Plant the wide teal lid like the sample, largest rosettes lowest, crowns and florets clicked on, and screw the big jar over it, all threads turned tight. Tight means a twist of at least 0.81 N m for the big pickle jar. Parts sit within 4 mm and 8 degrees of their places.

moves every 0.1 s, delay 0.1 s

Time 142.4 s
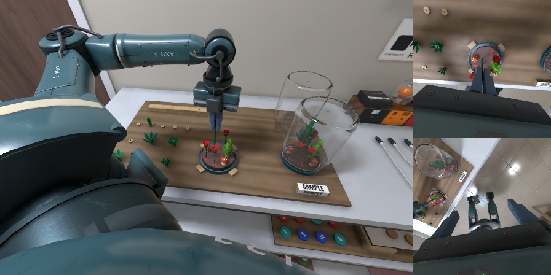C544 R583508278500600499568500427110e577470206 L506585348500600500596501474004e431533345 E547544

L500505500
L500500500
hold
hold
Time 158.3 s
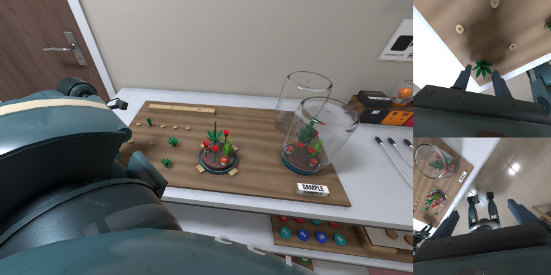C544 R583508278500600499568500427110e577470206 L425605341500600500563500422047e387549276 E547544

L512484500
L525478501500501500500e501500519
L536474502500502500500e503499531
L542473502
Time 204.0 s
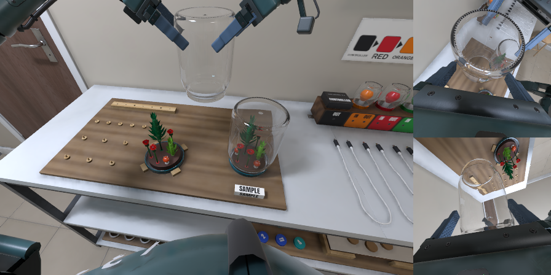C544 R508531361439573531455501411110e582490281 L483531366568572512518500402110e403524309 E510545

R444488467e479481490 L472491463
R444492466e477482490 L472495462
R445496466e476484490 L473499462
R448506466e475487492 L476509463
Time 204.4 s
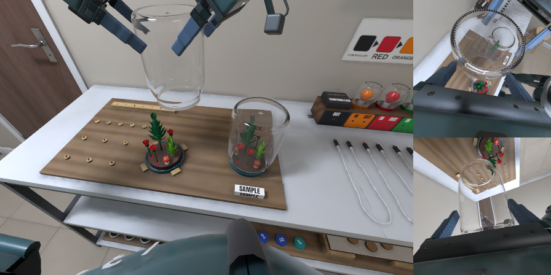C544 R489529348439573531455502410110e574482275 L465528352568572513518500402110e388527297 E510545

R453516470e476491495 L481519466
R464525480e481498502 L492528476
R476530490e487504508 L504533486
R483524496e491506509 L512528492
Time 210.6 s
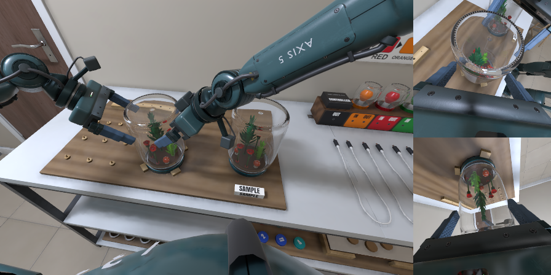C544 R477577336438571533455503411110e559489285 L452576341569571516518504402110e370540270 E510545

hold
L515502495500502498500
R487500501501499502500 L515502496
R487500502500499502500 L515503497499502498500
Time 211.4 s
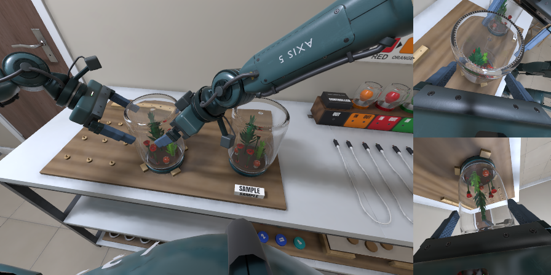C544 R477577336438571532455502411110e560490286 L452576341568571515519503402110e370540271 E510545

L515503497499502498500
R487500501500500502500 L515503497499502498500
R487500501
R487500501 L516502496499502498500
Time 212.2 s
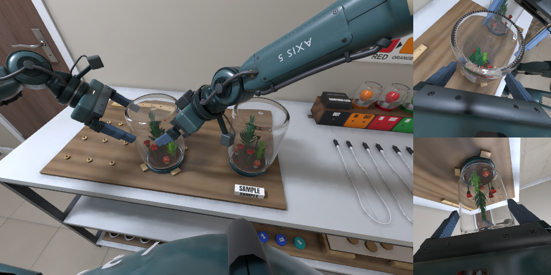C544 R477577337438572531455501411110e560491287 L452576342568572513518501402110e371540273 E510545

R494500500 L508501498
R500499499 L501500499
R505499498 L495500499
R509498497500499501500 L491499500
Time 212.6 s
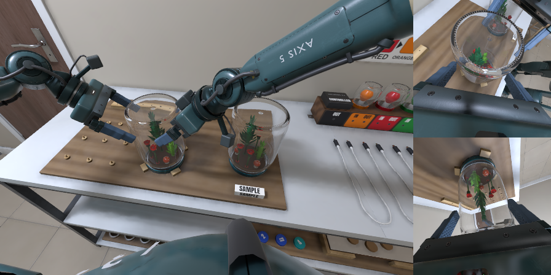C544 R477577336437571532455501411110e561491286 L452576341569571513517501402110e371540272 E510545

R508493497 L492495500
R505485497 L496491499500500501500
R506473496 L498484499499500504500
R508463495 L499478499499500508500
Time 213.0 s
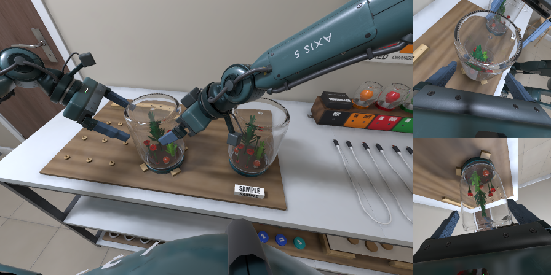C544 R480573335437571532456500410110e565489285 L449574341569571512517500401110e370540271 E510545

R514460493e509490488 L502475499498500513500e507491518
R519463490e522483476 L504476500497500517500
R526468487 L508478502497500518500
R530474484 L511481502497500518500
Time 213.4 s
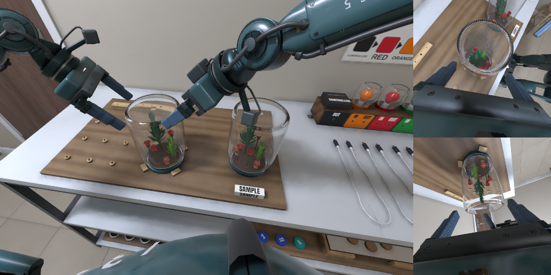C544 R486557332437571532455500410110e573482275 L450564341555583509517500401110e374537278 E510545

R533482484 L515483503497500518500
R533490484 L518487503498500518500
R525496488 L520493504498500518500e531481533
R515498493 L521498504497500517500
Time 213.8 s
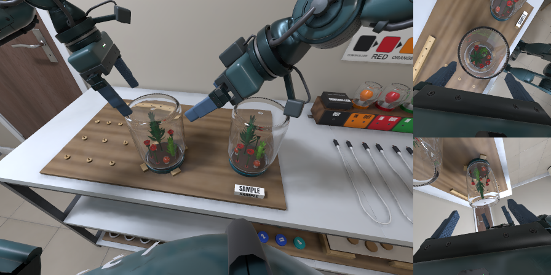C544 R500548325436570532456500410110e587479264 L456556342531595505516500401110e384531294 E510545

R506500497 L519505503497500516500
L515511503498500515500
R500500500 L509512502499500511500
L503510501499500507500
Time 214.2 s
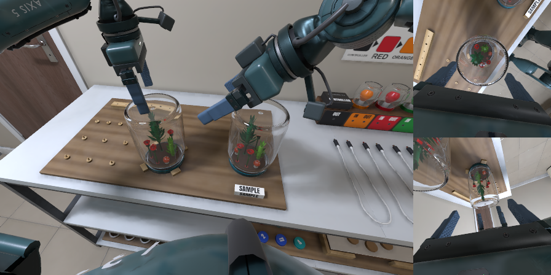C544 R504548323437571532456500410110e591479261 L464558343507600501516500401110e398525306 E510545

L500509500
L500508499500500501500
L500507500
L500506500
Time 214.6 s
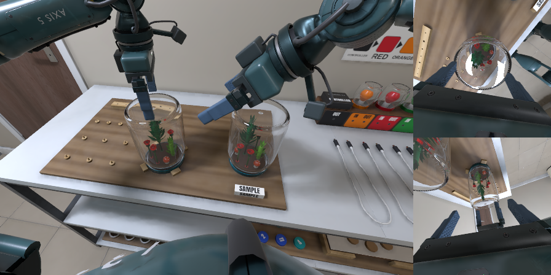C544 R504548323437571532456500410110e591479261 L465562343500600500516500401110e401525308 E510545

L500504500
hold
hold
hold
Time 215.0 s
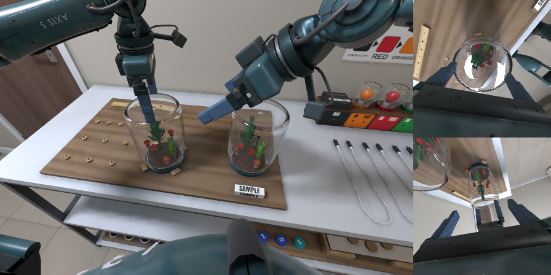C544 R504548323437571532456500410110e591479261 L465563344500600500516500401110e401526308 E510545

hold
hold
L499503500500502500500
L499506500500506500500
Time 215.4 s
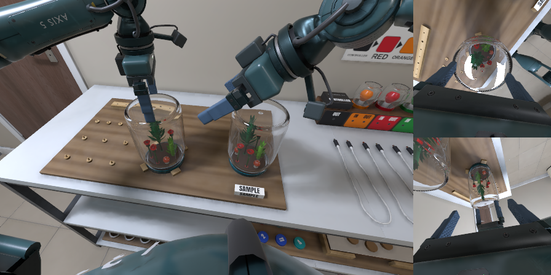C544 R504548323437571532456500410110e591479261 L465563344500600500516500401110e401526308 E510545

L499509500500516500500
L499511501501528501500
L499514501501537501500
L499516501501543501500
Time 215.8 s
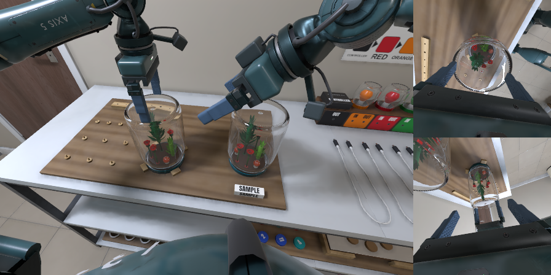C544 R504548323437570532456500410110e591479262 L465564344501600500493500400110e401527309 E510545

L499518501501547501500
L499519501501546501500
L499519501501541501500
L499519502500536501500
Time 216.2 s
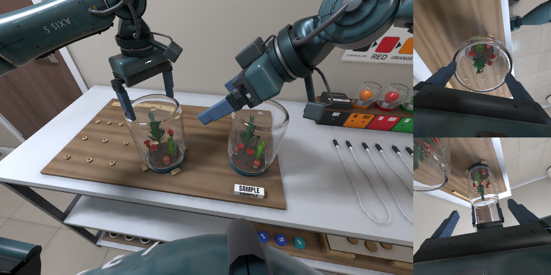C544 R504548323437570532456500410110e591479262 L465564344500600500433500426110e401528309 E510545

L499519502500529500500
L499520501500523500500
L499520501500520500500
L499520501500518500500
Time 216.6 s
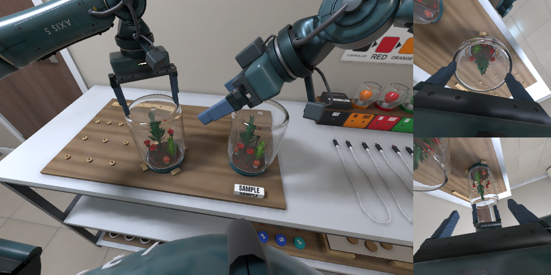C544 R504548323437570532456500410110e591479262 L465564344500600500408500462110e401529310 E510545

L499520501500516500500
L500520502500515501500
L500520501500513500500
L499520501499510500500
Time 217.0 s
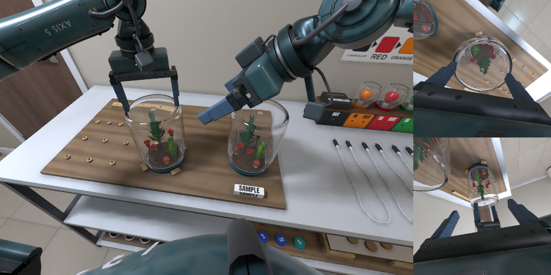C544 R504548323437570532456500410110e591479262 L465564344500600501402500482110e401530310 E510545

L500521501499508500500
L500502502500500500500
hold
hold
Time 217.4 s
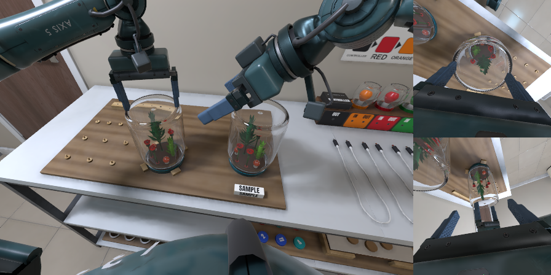C544 R504548323437571532456500410110e591479262 L465564344500600500401500485110e402530310 E510545

hold
hold
hold
L499501500
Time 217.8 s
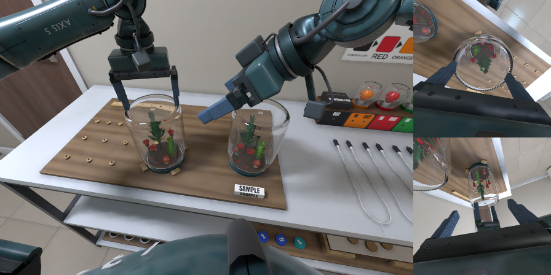C544 R504548323437571532456500410110e591479261 L465564344500600501401500485110e401530309 E510545

L497494501e499491498
L494486503e498483496
L484478509e494479492
L472477514e490482489
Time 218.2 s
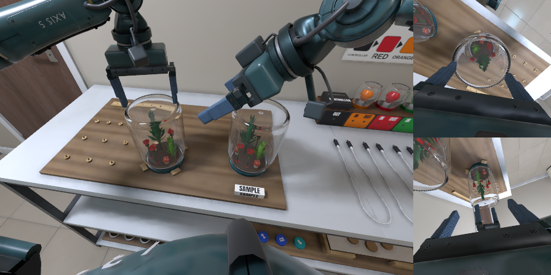C544 R504548323437571532456500410110e591479261 L464561344500600501401500486110e401526308 E510545

L464481518e488484487
L461486520e489490489
L460490521e491497492
R500501500 L459492521e492499493
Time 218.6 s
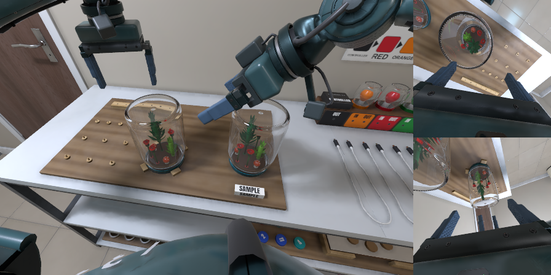C544 R504548323437571532456500410110e591479261 L447552353501600501401501486110e395520302 E510545

L459495521
L459496521
L461497520
L464498519
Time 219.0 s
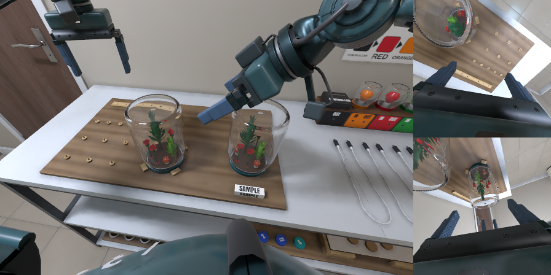C544 R504548323437571532456500410110e591479261 L431550361501600501401501486110e393520300 E510545

L473499515
L484500509
L493500504
L498500501
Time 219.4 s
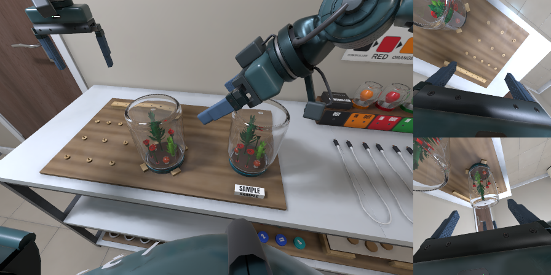C544 R504548323437571532456500410110e591479261 L419549367501600501401501486110e393520301 E510545

hold
hold
hold
hold
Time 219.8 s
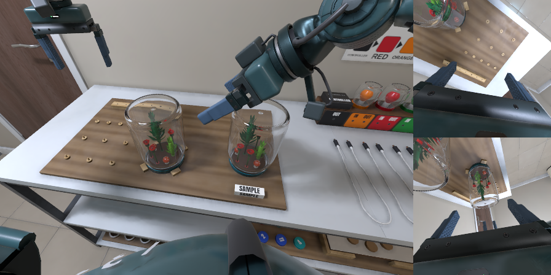C544 R504548323437571532456500410110e591479261 L419549368500600501401500486110e393520301 E510545

hold
hold
hold
hold
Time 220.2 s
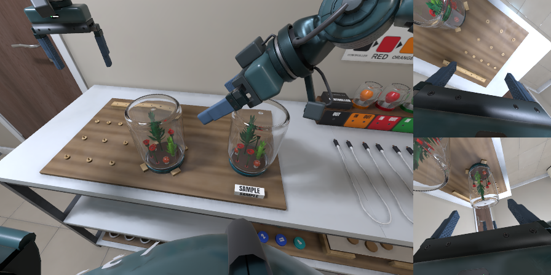C544 R504548323437571532456500410110e591479261 L419549368500600501401500486110e393520301 E510545

done
